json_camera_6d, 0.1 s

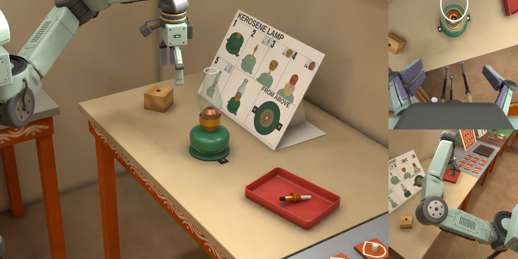R -53 -145 1687, -1 87 49, 24 48 -84, 119. Camera 959, 1 -87 -50
{"arm": {"position": [-0.053, -0.145, 1.687], "rotation": [0.972, -0.107, 0.210, 0.236, 0.483, -0.844], "gripper": 0.119}}

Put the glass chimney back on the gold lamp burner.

{"done": true}
